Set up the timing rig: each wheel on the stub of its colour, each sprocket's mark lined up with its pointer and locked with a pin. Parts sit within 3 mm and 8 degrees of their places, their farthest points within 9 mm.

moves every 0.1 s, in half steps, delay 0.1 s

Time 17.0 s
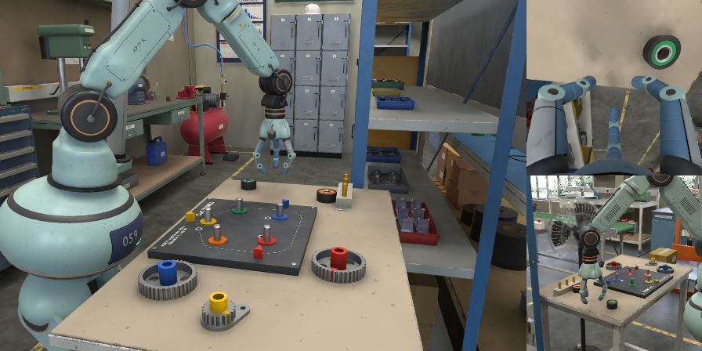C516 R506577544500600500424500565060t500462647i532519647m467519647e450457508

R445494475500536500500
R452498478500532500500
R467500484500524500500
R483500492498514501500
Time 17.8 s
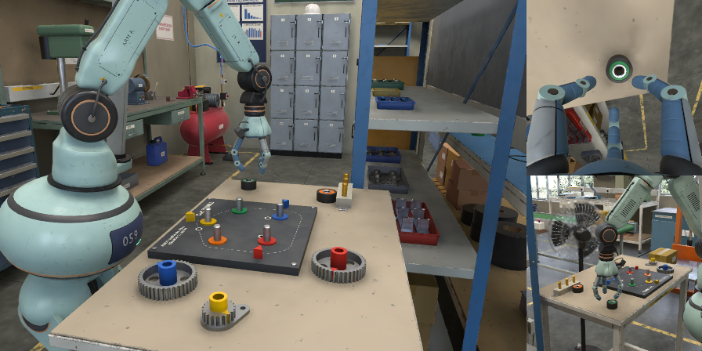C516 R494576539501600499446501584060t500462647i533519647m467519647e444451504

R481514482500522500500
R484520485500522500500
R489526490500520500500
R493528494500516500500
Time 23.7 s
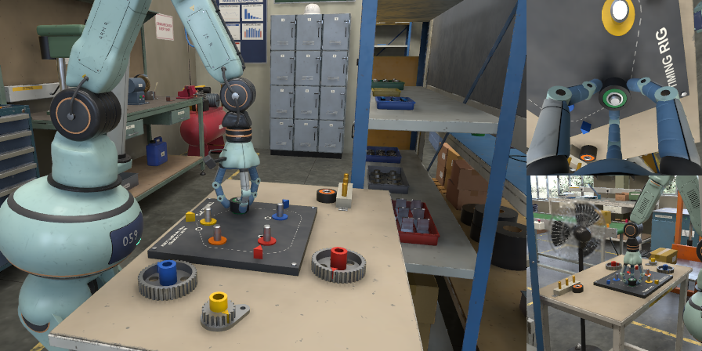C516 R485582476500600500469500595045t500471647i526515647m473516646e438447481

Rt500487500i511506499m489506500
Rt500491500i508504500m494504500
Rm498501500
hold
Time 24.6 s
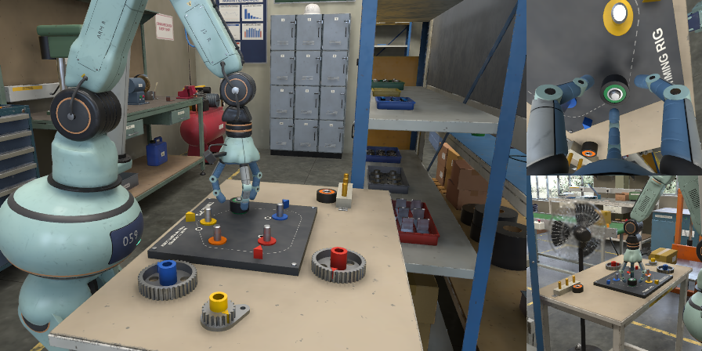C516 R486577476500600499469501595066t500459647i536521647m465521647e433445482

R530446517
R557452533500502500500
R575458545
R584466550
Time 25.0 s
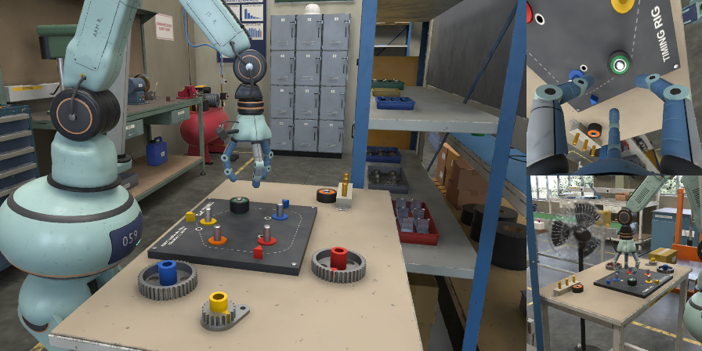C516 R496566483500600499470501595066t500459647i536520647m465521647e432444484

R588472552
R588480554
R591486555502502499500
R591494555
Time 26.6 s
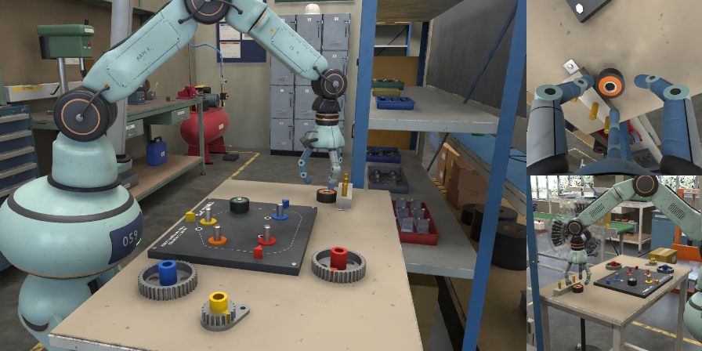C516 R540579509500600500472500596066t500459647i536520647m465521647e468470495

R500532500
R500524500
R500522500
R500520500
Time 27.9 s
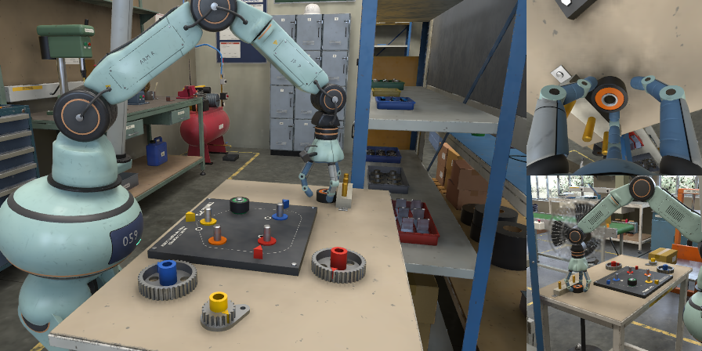C516 R540587509500600500472500596055t500464647i529516647m469519647e471474496

Rt500499500i495497500m499499500
Ri495497500
Ri495497500
Ri495497500
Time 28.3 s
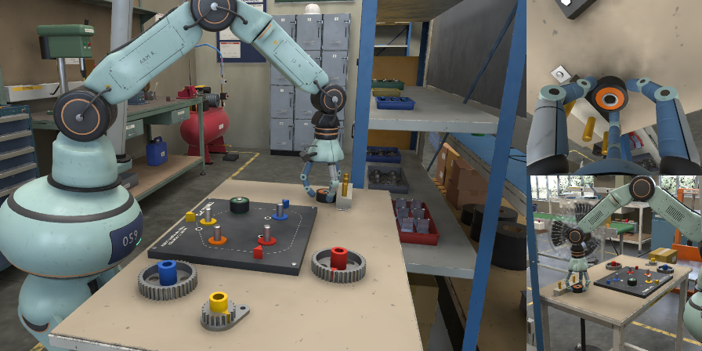C516 R540587509500600500472500596051t500463647i523513647m468519647e471474496

Ri495497500
Rt500504499i496498498m504498499
Rt500510497i491495495m511494496
Rt500515496i486492492m518490494
Ri484491492m518490494
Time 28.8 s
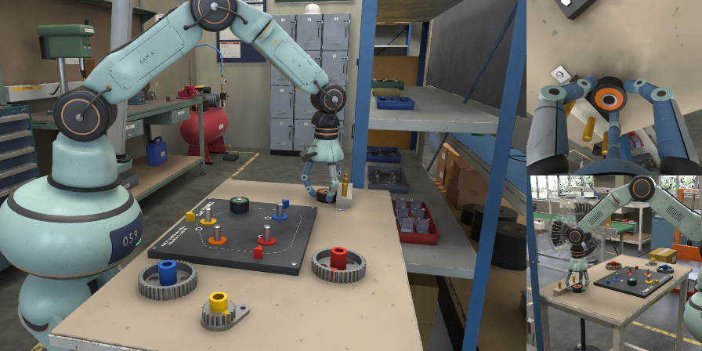C516 R540587509500600500472500596048t500464647i521512646m468518647e471474496

Rt500514496
Rt500513496m517489494
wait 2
R496478502
R490456502
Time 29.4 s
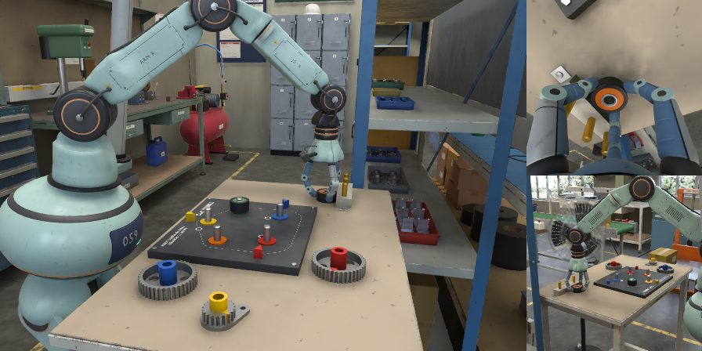C516 R540586509500600500472500596046t500465646i520511646m469518646e470473496

R488440499
R487436491
R470444468498502501500
R450456444498506501500
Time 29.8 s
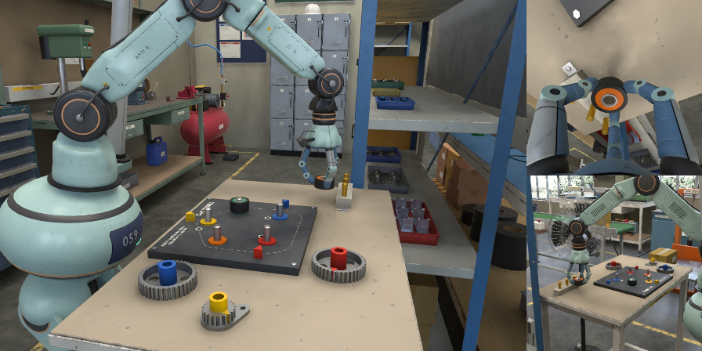C516 R537574508501600500472500596046t500466646i520511646m469518646e463465494

R436466426500506500500
R430474420500508500500
R430480418501508502500
R430484420501508502500
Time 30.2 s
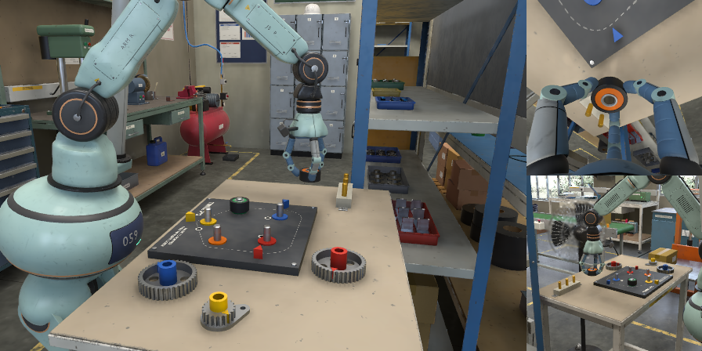C516 R523568492501600500477501597046t500465646i520511646m469518646e450454486

R430488420498508501500
R428490419498508501500
R430490418498508501500
R429492416499508503500
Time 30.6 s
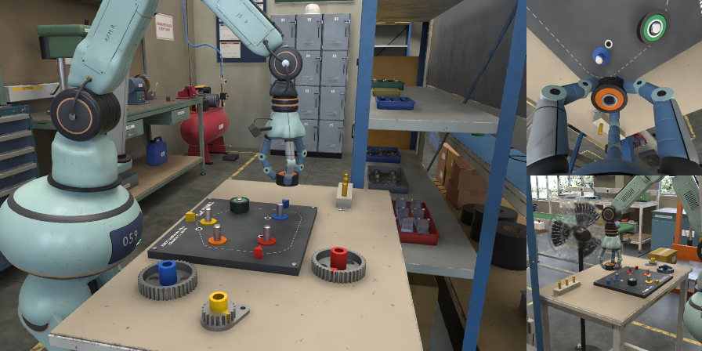C516 R509566476501600500482500598046t500465646i520511646m469518646e441449482

R429496416499508503500i485493493m516488494
R429500416500508500500
R427502417500508500500
R430506418498508501500
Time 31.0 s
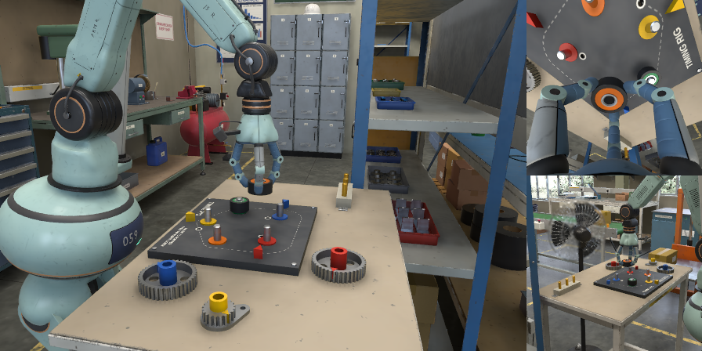C516 R493565458500600500488500599046t500465646i520512646m469518646e432445478

R430512418498508501500
R435518424498506501500
R453524445498504501500
R472526467
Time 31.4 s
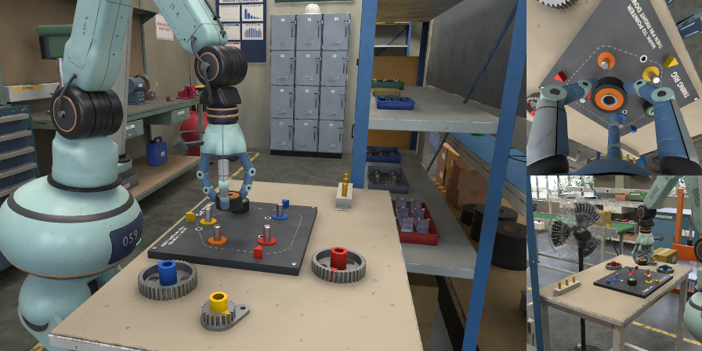C516 R478568440501600500494500600046t500465646i520512646m469517646e427443475

R489516485
hold
R500500500
hold
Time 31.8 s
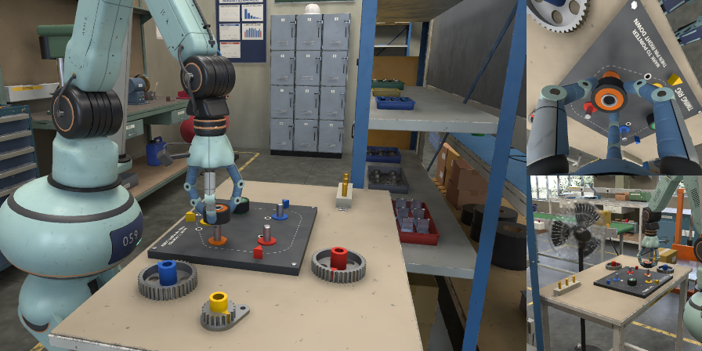C516 R474571436500600500495500600046t500465646i520512646m469517646e429444472

R500500500
R500506500
R498514501
R500516500t500514496i486492494m518489494
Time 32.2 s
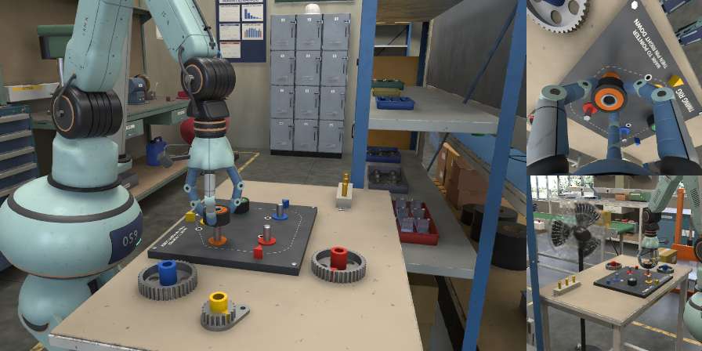C516 R474573436500600500495500600046t500465646i520512646m469517646e430445471

R500518500
R500526500
R500534500
R500530500
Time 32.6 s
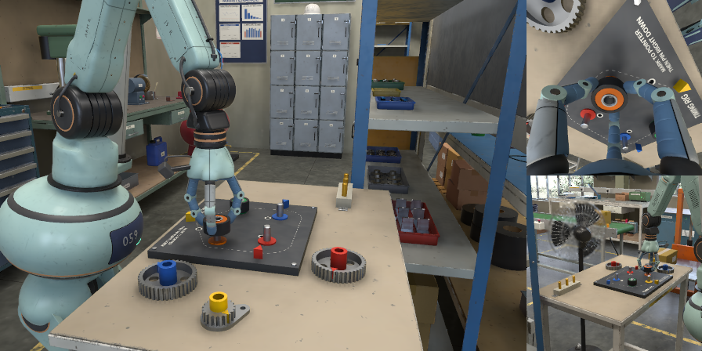C516 R474578436500600500495500600046t500466646i520512646m469518646e432446469

R500520500
R500508500
hold
hold
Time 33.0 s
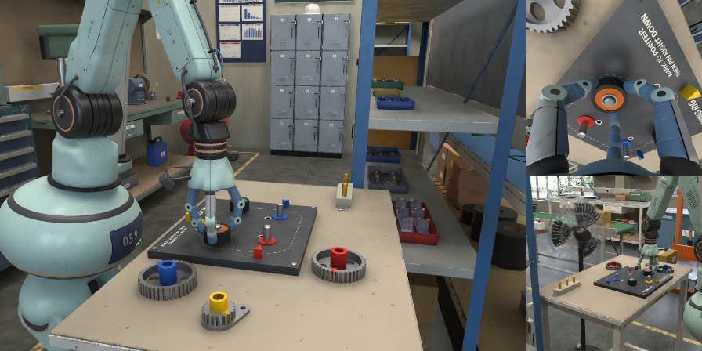C516 R474582436500600500495500600046t500466646i520512646m469518646e436448467

R498500501t500507498i492496497m509494497
Rt500500499i499500500m501500500
R500500500t500498500i502501500m498501500
Rt500496500i504502500m497502500
Rt500492500i513507500m493504500
Ri515508500
Rt500498500i511506500m498501500
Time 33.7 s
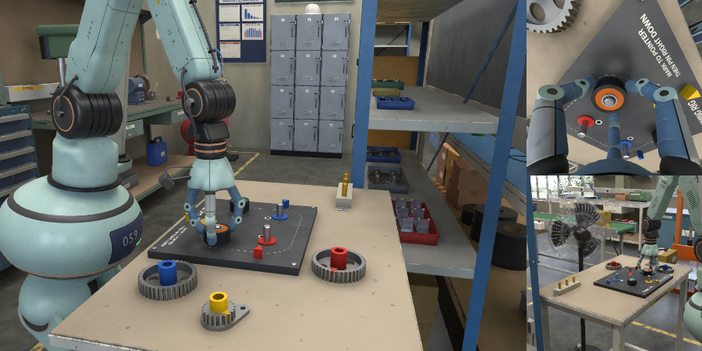C516 R474582436500600500495500600056t500461646i525515647m465520647e436448467

Rm502499500
Ri501501500
hold
R500490500
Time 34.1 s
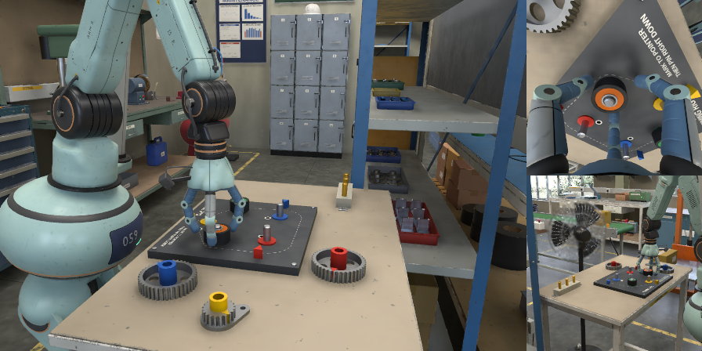C516 R474582436500600500495500600067t500459646i536521647m464521647e436448467

R500470500
R500456496
R501452488500502500500
R506460469501504502500
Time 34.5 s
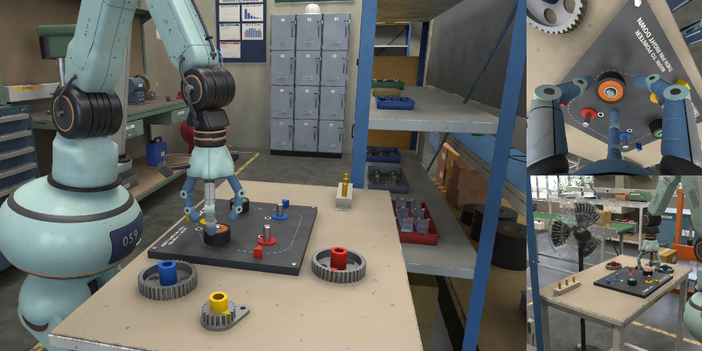C516 R474575435500600500495500600067t500459646i535521647m464521647e432446470

R509472439501506502500
R513484413500510500500
R514494401498512501500
R515498399498512501500
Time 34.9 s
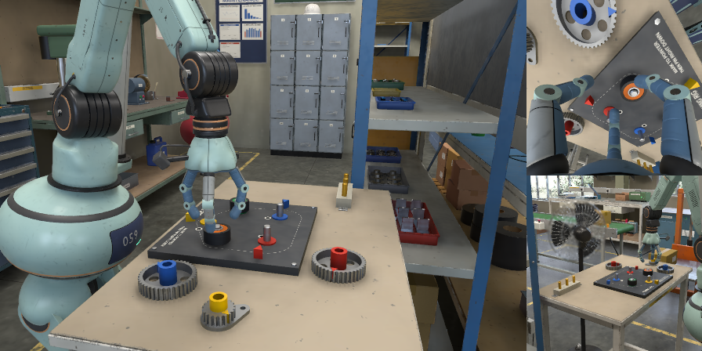C516 R476570421500600500501500600066t500459646i535521647m464521647e432447467

R514502401500512500500
R514506399499512498500
R515510399497512499500
R514512401498510501500
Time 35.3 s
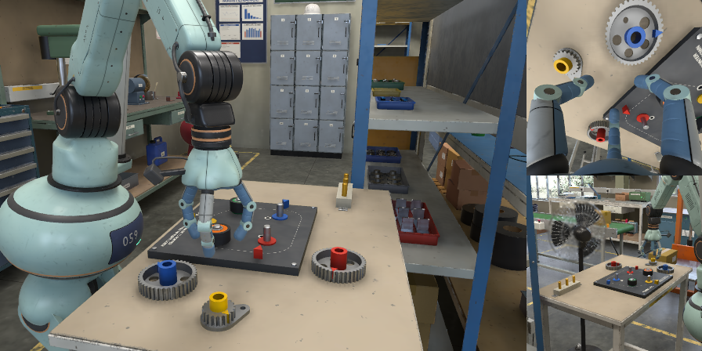C516 R480571395500600500511500599066t500459646i535521647m464521647e438456451

R514518406498510501500
R512522420497510499500
R506526447
R503520472
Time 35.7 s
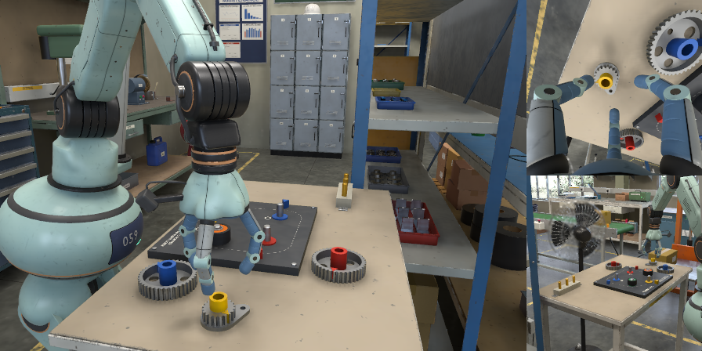C516 R482574379499600500517500598066t500459646i535521647m464521647e442463441

R502508490500502500500
hold
hold
R502516499t500505500i495497500m505497500
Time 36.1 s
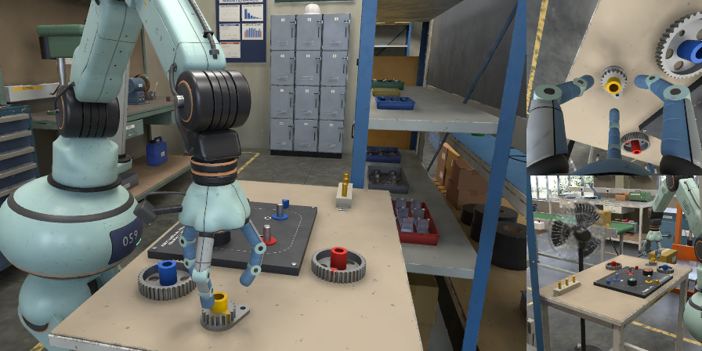C516 R482576377499600500518500598066t500459646i535521647m464521647e443466438

R502530499t500511500i490494500m510494500
R503530501t500512500i489494500m510494500
R501520502t500501500i498498499m502498499
R498512501t500506498i492495497m508495497
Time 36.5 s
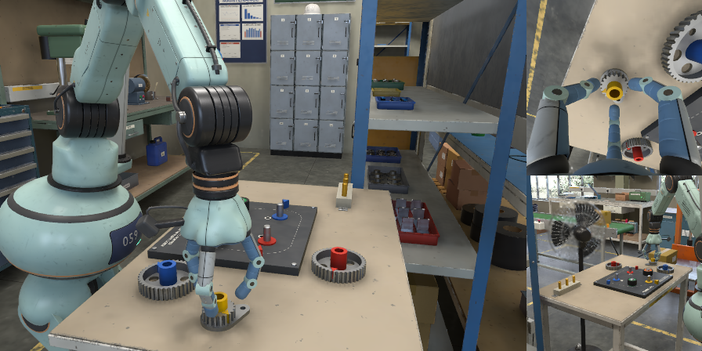C516 R483581377499600500518500598046t500469646i526515647m473516647e444468437

Rt500502499i497498499m503498499
R500500500t500508499i491495498m509495498
Rt500510498i488493496m512494496
Rt500500502i502501502m499501502
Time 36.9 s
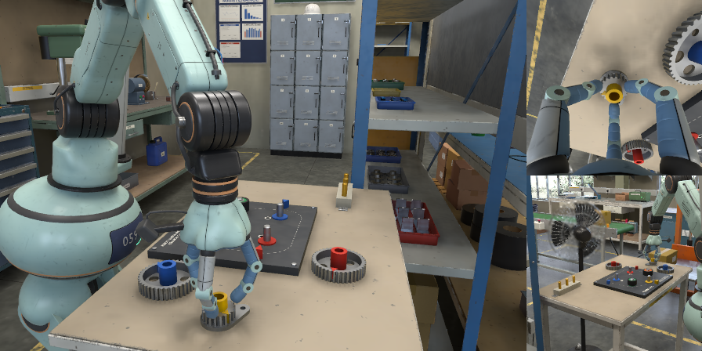C516 R482582377499600500518500598029t500476645i518510644m481511644e444469436

Rt500500501i500500501m500500501
Rt500503499i496498499m504497499
Rt500512496i485492494m514492494
Rt500502501i499500502m500500502
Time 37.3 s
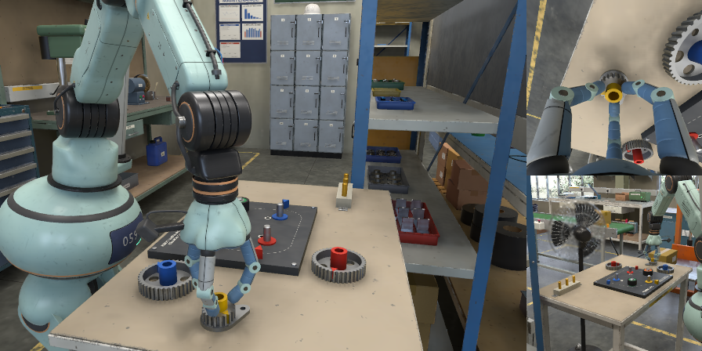C516 R482582377499600500518500598024t500478645i517509644m483510644e444469436

Rt500496502i503502502m497502502
Rt500501500i497498499m504498499
Rt500510496i488493494m513493494
Rt500513495i485491492m515491492
hold
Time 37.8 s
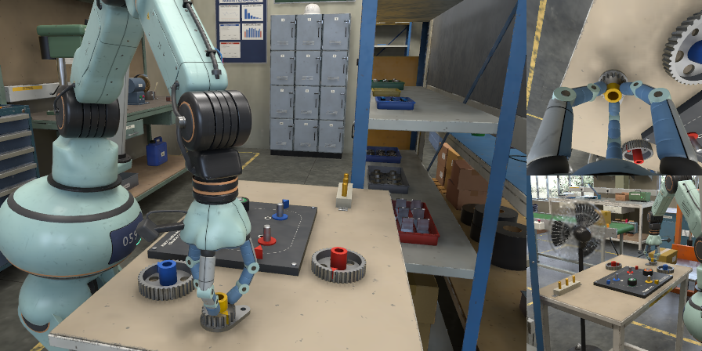C516 R482582377499600500518500598021t500480645i515508645m484509645e444469436

Ri487493493
R500490500
R501472502499502498500
R497458517499514498500
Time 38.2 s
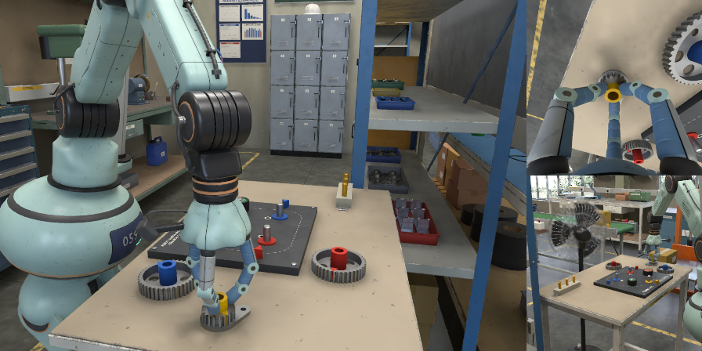C516 R482581377499600500518500598020t500480645i515508645m485509645e444468437

R491454544500532500500
R491460561501548502500
R489468569501560502500
R488474569500566500500
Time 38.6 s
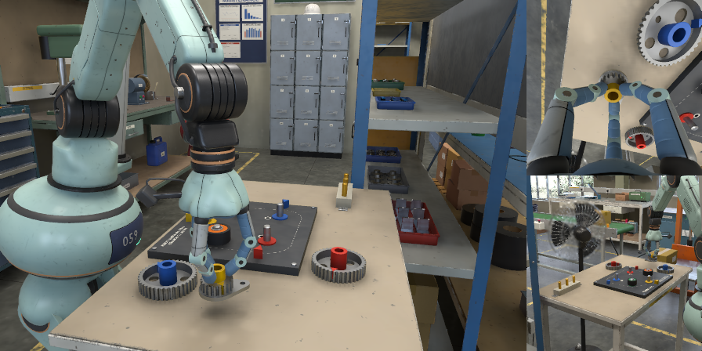C516 R481573387500600499545501590020t500480645i514508645m485509645e440459447

R488478571500566500500
R487482572502566499500
R488484571502566499500
R488484571503568501500
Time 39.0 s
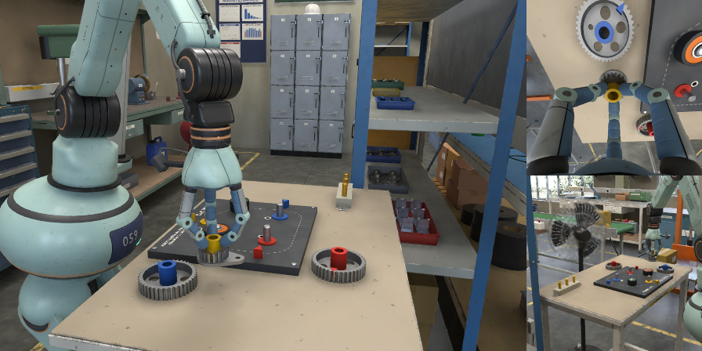C516 R478569401500600499578501562020t500480645i514508645m484509645e436453455

R487484572501568502500
R487486572500568500500
R487488572502568499500m514493493
R488490571503566501500
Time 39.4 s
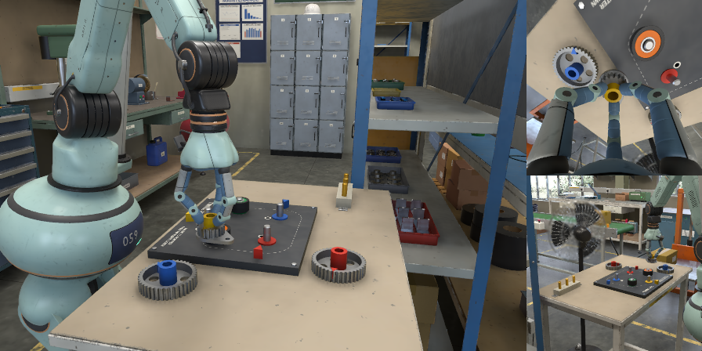C516 R475566418500600499600500510020t500480645i514508645m485509645e429446467

R488490571501566502500
R488490571500566500500
R487492572502568499500
R487494572502568499500
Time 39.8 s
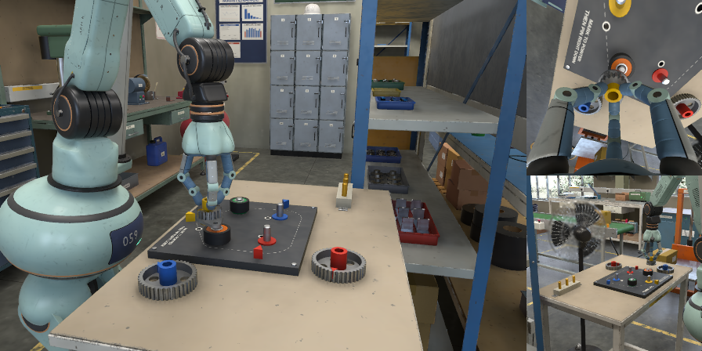C516 R473564434500600499592500461020t500481645i514508645m485509645e423442476

R487496574500568500500
R487500574500566500500
R486504575500566500500
R488510565502554499500
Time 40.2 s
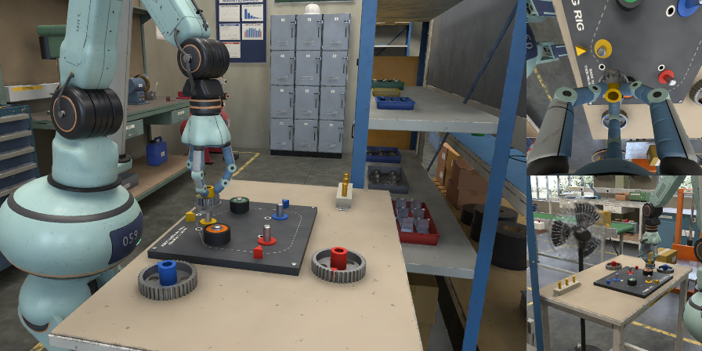C516 R471564448500600499566499425020t500481645i514508645m485509645e418440481

R491518548503534501500
R495518528503518501500
hold
hold
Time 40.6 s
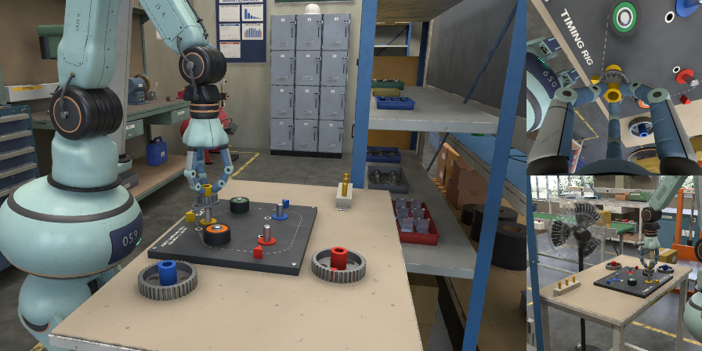C516 R469568460500600499542500409020t500481645i514508645m485509645e416439482

hold
R502506499500494500500
R502514499500490500500
R502516499500492500500
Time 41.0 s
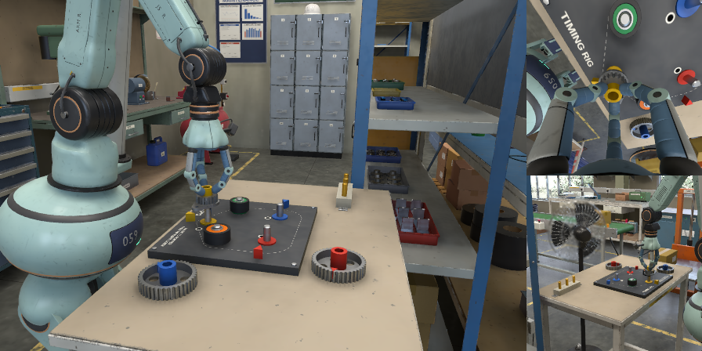C516 R469568459500600500543500410020t500481645i514508645m485509645e417440482

R500518500
R500526500
R500534500
R500530500
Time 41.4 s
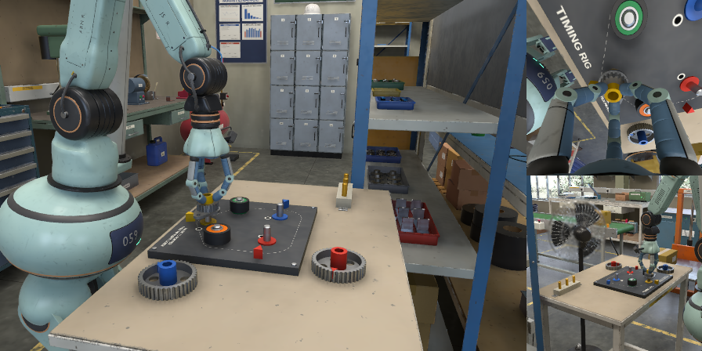C516 R469573459500600500546500411020t500481645i514508645m485509645e422441480

R500520500
R500508500
hold
hold
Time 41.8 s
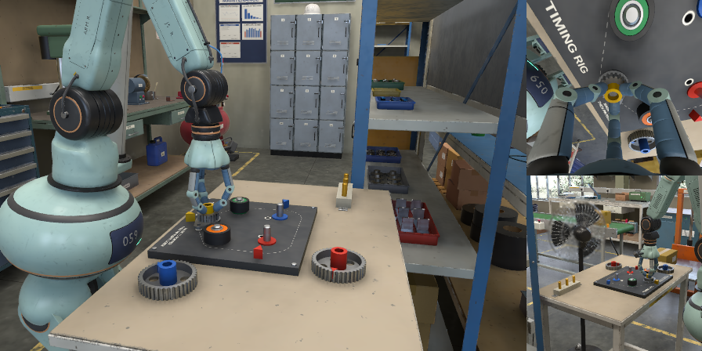C516 R469578459500600500546500411020t500481645i515508645m485509645e426442479

R500502500t500508497i490495496m511495495
Rt500503499i497498499m504498499
Rt500499500i501500500m499500500
Rt500497500i503501500m497501500
Rt500495500i504503500m496502500
Rt500493500i507505500m493504500
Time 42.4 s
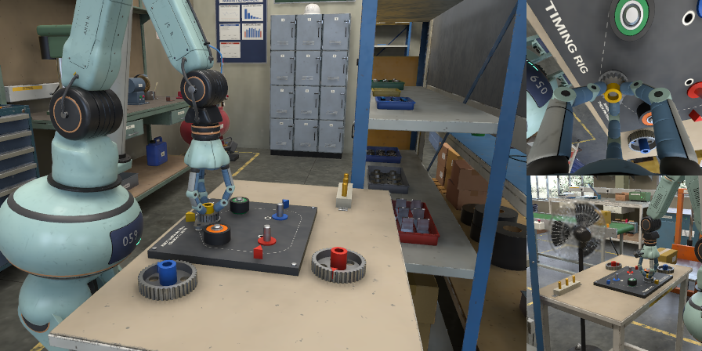C516 R469578459500600500546500411025t500478646i517509645m483510645e426442479

Rt500495501i506504501m494504501
Ri505503501
R500496500
R500478500
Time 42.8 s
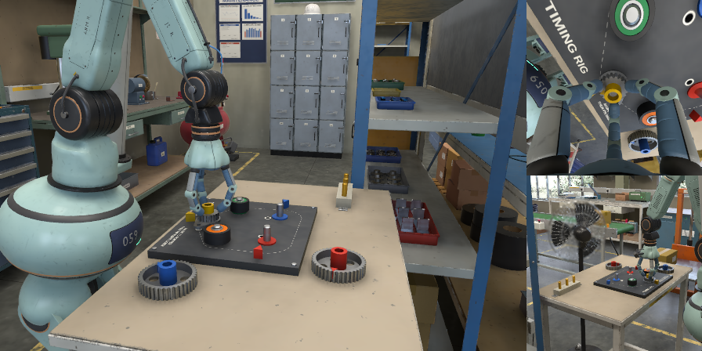C516 R469578459500600500546500411039t500472647i523514646m477514646e426442479

R502460499
R517456488
R535462475
R558472458
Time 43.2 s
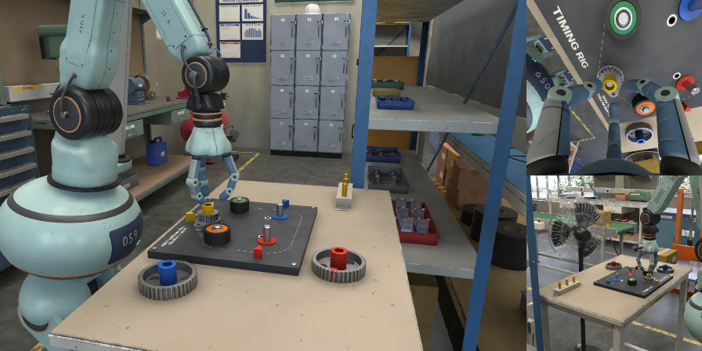C516 R473569457500600500546500411039t500472647i524514646m476514646e421441480

R576484446500498500500
R586492439
R587496436
R589500435499498498500
